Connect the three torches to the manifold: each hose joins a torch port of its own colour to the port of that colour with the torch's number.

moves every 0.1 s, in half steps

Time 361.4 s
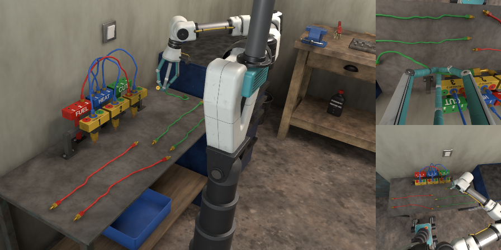C532 R487689624483598496414483452000t500496700i503504699m495504701e589604615

R456590434517500504500e457528510
R456590434516500507500e451532509
R456592436516500507500
R459594440514500507500
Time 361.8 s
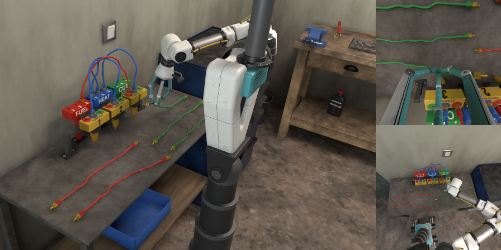C532 R479706614480598506414486450000t500496700i503504699m495504701e581609617

R462596441514500507500
R468596450512500506500
R474594461
R484580475
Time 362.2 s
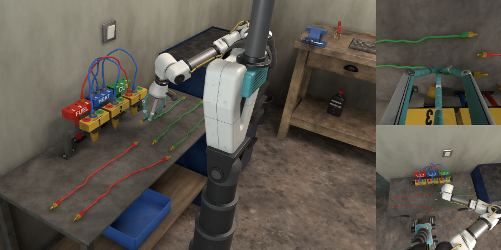C532 R473721607478597512415487450000t500496700i503504699m495504701e572617617

R491564486502500501500
R498540490
hold
hold
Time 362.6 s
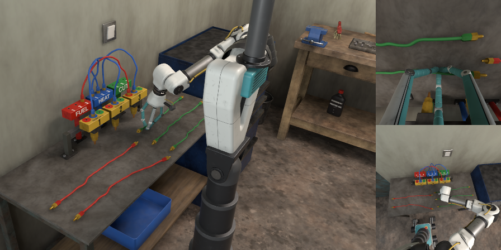C532 R472730605477597513415487449000t500496700i503504699m495504701e569621617

R500500498
hold
hold
hold
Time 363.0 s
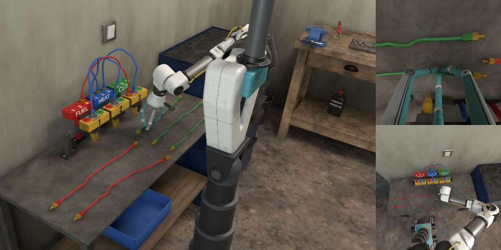C532 R472730605477596513415487449000t500496700i503504699m495504701e568621617

hold
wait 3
R502498500t500511496i490492495m515490493
R502500500t500497498i502499498m502498496
Rt500483500i515506500m488506499
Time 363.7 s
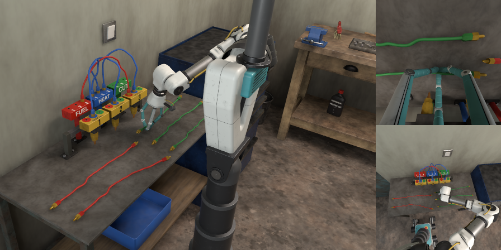C532 R472730606477596513415487449000t500495699i504504699m494504700e569621617

R501498498t500478500i519510500m483509499
Rt500481501i518510501m484509501
Rt500486500i512507500
R501488498t500491501i507504501
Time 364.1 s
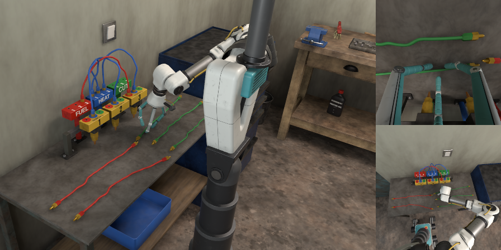C532 R472730606477596513415487449040t500474699i523514699m477513699e569621617

R503474497i505502501
R509454494t500504499i494496499m508496498e517478502
R514438491t500519495i478487493m521488493e528466504
R519428485t500530491i464480486m533481486
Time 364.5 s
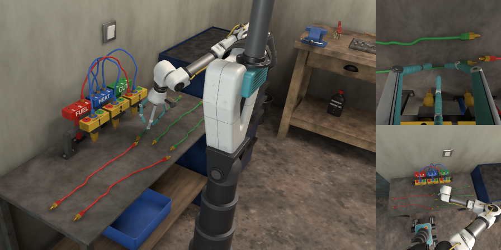C532 R473725605477596513415487449026t500478697i517510697m487508697e571619617

R523424482t500496502i504503502m492504502
R521430485i517511507m480512507
R520440487
R512460491
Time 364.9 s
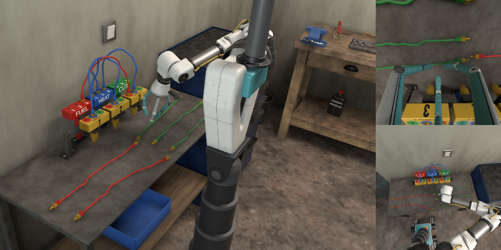C532 R476714603477596513415487449037t500474699i521513699m479512699e576614617

hold
hold
hold
hold
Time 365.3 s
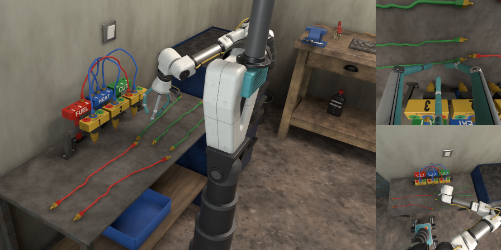C532 R477712603477597513415487449040t500474699i523513700m477513699e577613617

R501472498
R501448496
R503420487496506499500
R507412470486516495500
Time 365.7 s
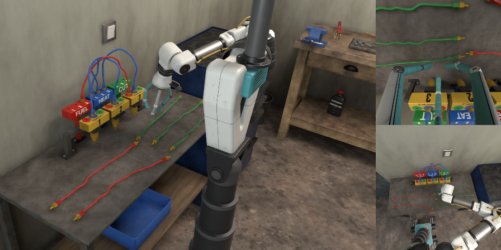C532 R477704602477597512414486451040t500474699i523513700m477513699e578611617

R512442438472536486500
R517488408458554479500
R520542399455560476500
R517580408461556474500e449526504
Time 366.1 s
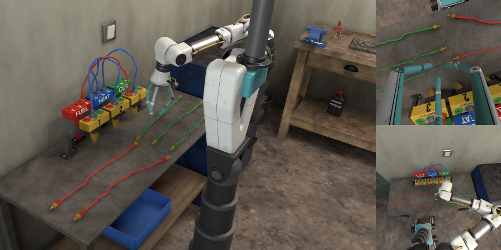C532 R480703589489599497403488478040t500474699i523513700m477513699e574610618

R514600437473538482500e459528501
R508606463
R504594483
R502576491
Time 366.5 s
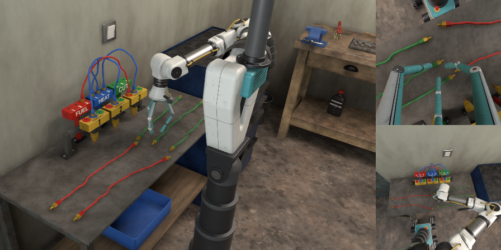C532 R482719582495599489401494491040t500474699i523513700m477513699e568615618

R501546498500502500500
R501524498
hold
hold
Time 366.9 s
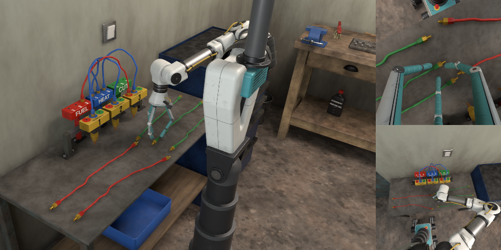C532 R482723582495599489401494492040t500474699i523513700m477513699e566618618

hold
hold
R503510495
R505520495500502500500
R505528495
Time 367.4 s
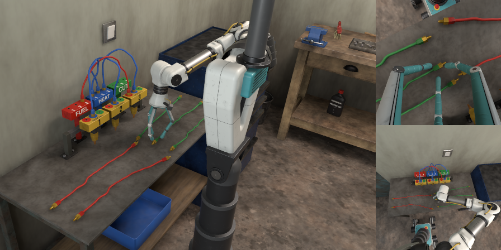C532 R482725582495599489400494492040t500474699i523513700m477513699e566619618

R503526495
R501522498
R501516498
R500512498
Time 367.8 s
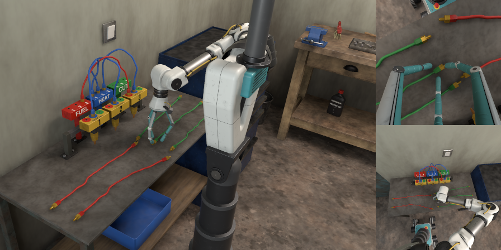C532 R483729581494599489400494493040t500474699i524514700m477513699e566620617

R500508498
R501506498i499499500
hold
Ri498499500
hold
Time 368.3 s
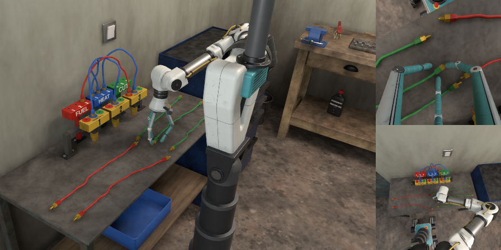C532 R482730581494599489400493493040t500474699i524514699m477513699e566621617

Ri498499500
hold
Rt500513500m511494500
R502502500i498499500
Rm509495500
hold
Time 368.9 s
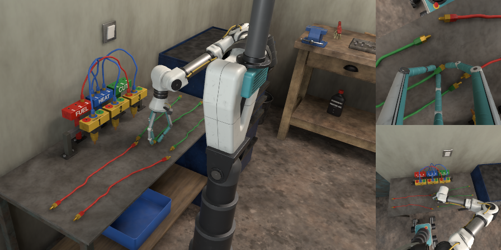C532 R482730581494599488400493493025t500486699i524514699m488507700e566621617

hold
Rt500502500
Rt500503500
Rt500503500
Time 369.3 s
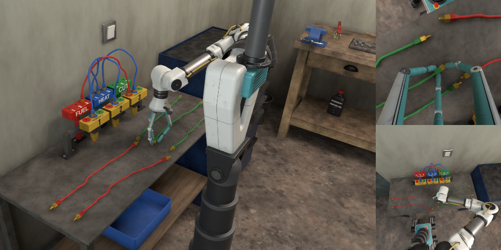C532 R482730581494599488400493493023t500487700i524514699m488507700e566621617

Rt500503500
Rt500502499
Rt500501499
Rt500499499
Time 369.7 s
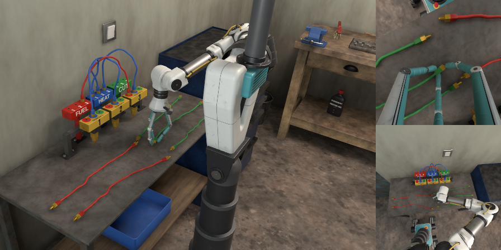C532 R482730581494599488400493493022t500488699i524514699m488507700e566621617

Rt500498499
hold
Rt500500501
R502502500500500500500
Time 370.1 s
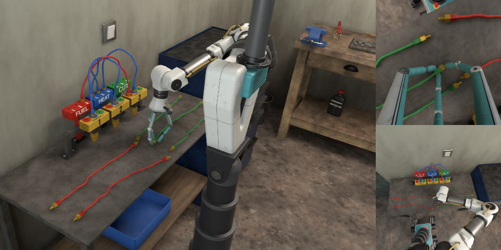C532 R482730581494599488400493493024t500486699i524514699m488507700e566621617

R504502501489500505500
R507502504476500512500
R508500508465500516500
R509500510459500520500
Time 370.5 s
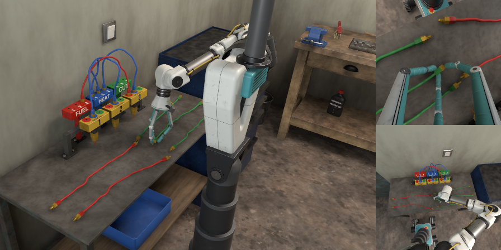C532 R483730582490597479401488494022t500487700i523513699m488507700e570619617

R509500510458500522500t500499500
R507500511458500522500m500498500
R506500509458500522500t500498500
R504502509456502523500t500497500
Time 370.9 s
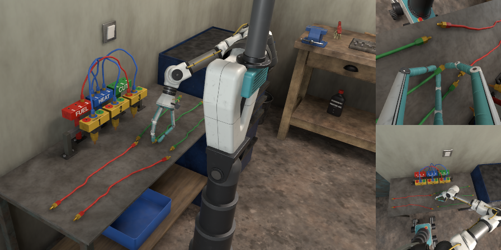C532 R483730582478586454403475498022t500487699i522513699m489507700e577618617

R504502509456502523500m501498499
R504502509456500523500
R504502507458500522500
R501502506458500522500t500501501m499502501e478538495
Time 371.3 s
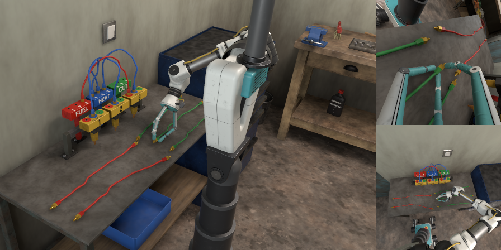C532 R484730583469570436407465506022t500486699i522513699m489505699e577621616

R501502506456500523500t500503501m499503501
R501502504458500522500t500504502m500502501
R500500502469500517500t500502501m501500500
Rt500499499
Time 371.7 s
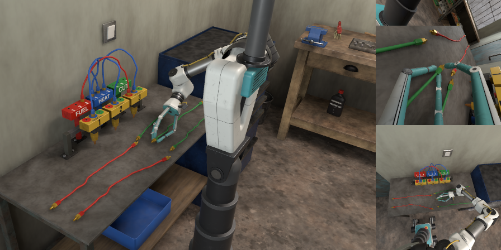C532 R483729583463552423411457514021t500489701i522513699m488508700e573628615

Rt500497498m501497499
Rt500497497m501497498
Rt500499499m501499499
Rt500501501
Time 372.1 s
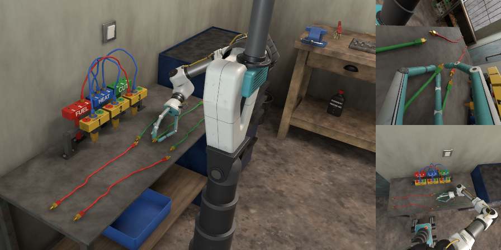C532 R483729583462550422411456515022t500485699i522513699m489506699e573629614

Rt500497501m499501501
Rt500503500i495497500m501500500
Rt500503500i490494500
Ri490494500m502499500
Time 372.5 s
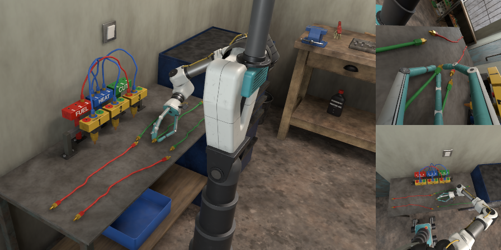C532 R483729583462550422411456515017t500487700i515509699m488507700e573629614

Rt500502499i498499499m505497498
Rt500506497i497498497m510493496
R501496498
R501494498t500508498i495497498m509493497
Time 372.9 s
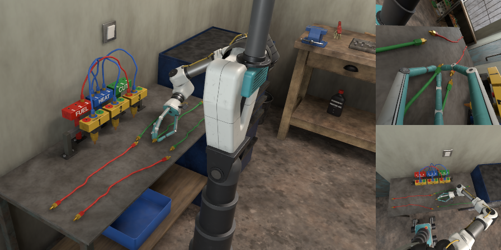C532 R483729583462550422411456515012t500488698i512507697m491507699e573629614

Rt500509497i494497498m510491496
R500494498t500511497i492496498m512490495
Ri492496497m513488494
hold
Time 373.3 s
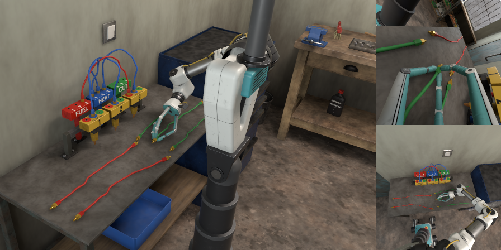C532 R483728583462550422411456515009t500489699i510506697m492506699e573629614

Rt500511496i494497498
Rm513488494
hold
hold
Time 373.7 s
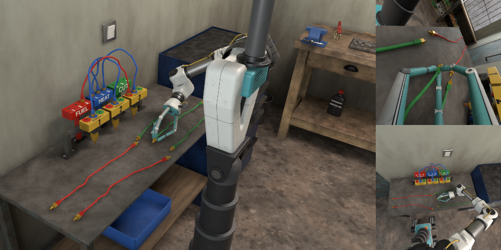C532 R483728583462550422411456515009t500489699i510506697m492506699e573629614

R501486496501502494500t500516494i489494496m519483490
R501472496505506485500t500517493i487493495m520482489
R499446496507510470500
R499424494512516454500i487493495m520481489
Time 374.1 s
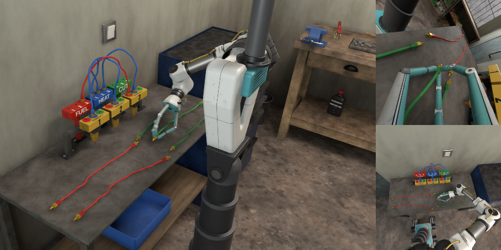C532 R483726583464554424409462517009t500489698i510506697m492506699e575626615

R491404486517522441500e526422513
R480394478521530429500t500518493i485492494m522480488
R470390468525536424500t500521492i483490493m525479486
R455396455529542421500t500523490i480489491m528477483
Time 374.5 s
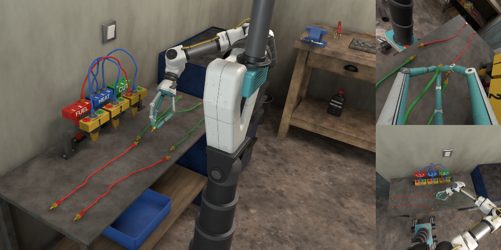C532 R482712581476571434404493527008t500489698i509506697m491506699e578614617

R444402445533546420500t500524490i478488490m529476482
R426406439539552421500
R409404437545558420500m529475482e333452506
R394402441550560425500
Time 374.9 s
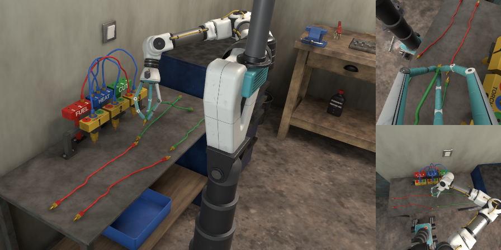C532 R471696573500590456422527556008t500490698i509506696m491506699e562608619

R381404448552558432500
R372410462550554443500t500521492i482490493m525477485
R365420474548550450500t500516494i488493496m520480488
R362434489544544459500m520479488
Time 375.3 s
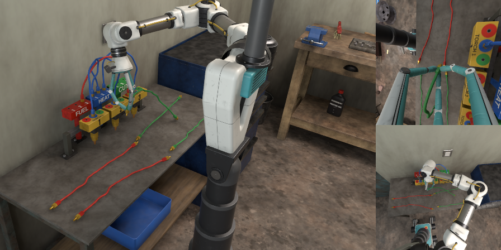C532 R452683569521595479452529583008t500489698i509506697m491505699e527598613

R358452507537536467500i488494496e316466397
R365472519531528476500t500517494e342482395
R377490529525520482500
R404508527518514490500t500519493i485491494m524478486
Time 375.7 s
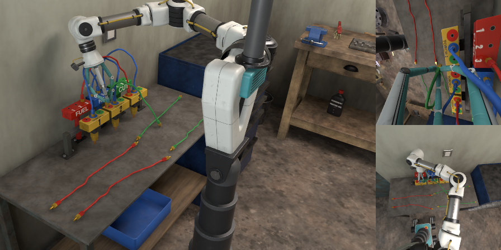C532 R431679573533594490469521593008t500489698i509506697m491505699e500594596

R435524521513510493500t499522491i482489492m527476483
R466528512t500525490i476485488m532482483
R485520506t500522491i479487490m529483485
R496510501502500501500t500524490i476486488m532481483
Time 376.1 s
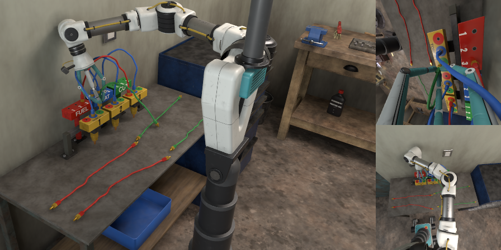C532 R425683576534594493472517594008t500490698i509506697m492507699e491598588

Rt500521492i480488491m527482486
Rt500516494i485491493m522485489
hold
hold
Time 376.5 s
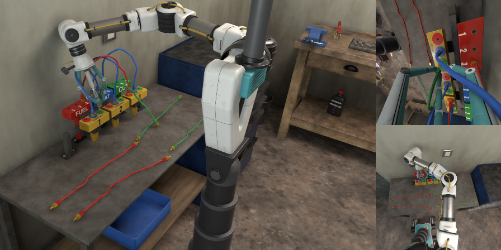C532 R425684576534594493472517594009t500490698i510506697m492507699e491598588

R498502492514498499500
R497508488524496498500
R497512486524496498500
R500514490
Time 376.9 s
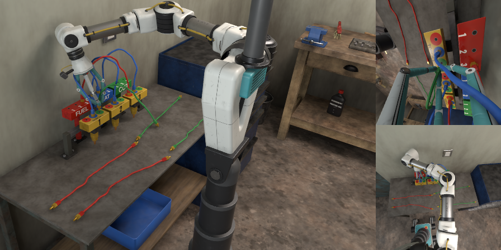C532 R424685575534594503470508595009t500490698i510506697m492507699e489597586

R501514496
R501516498
R501518498
R501520496
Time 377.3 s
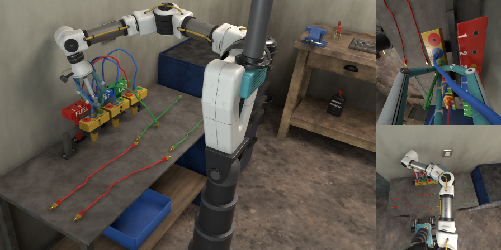C532 R424688575534594505470506595008t500490698i509506696m492507699e489599586

R501516496
Rt500519493i482489492m525483487
Rt500521491i479487490m528481485
Rt500524491i476485489m531480483
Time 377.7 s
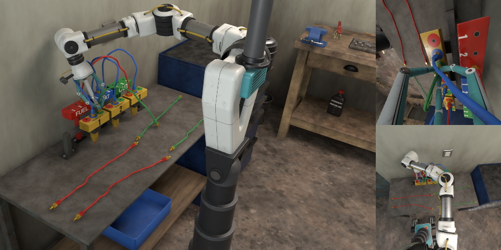C532 R424689575534594505470506595008t500490697i509506696m492507699e488600585

hold
Rt500523491
R501504498499500502500i477485489
R504502499499500513500t500516494i483489493m523485489e527488529
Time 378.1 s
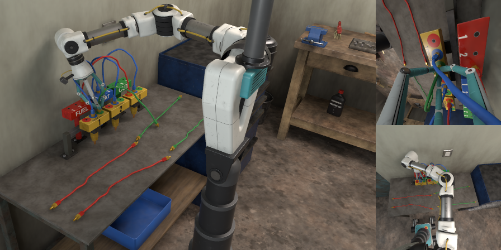C532 R424689575534594505470506595008t500490698i509506696m492507699e489600585

R508500500498500525500t500503499i496496499m507494496
R512498499496500536500t500494502i504502503m495501500
R514496499493500541500t500493502i506502503m494501501
R512494499494500543500t500494502i506503503m494502501
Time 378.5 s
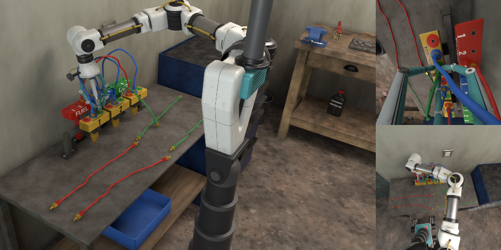C532 R425690575516599503469502595019t500484700i514508699m487508700e498597595

R512490497493500541500i503501501
R509492496495500530500t500500499i500500499m499500500
Ri499500500m501500500
Rt500501500
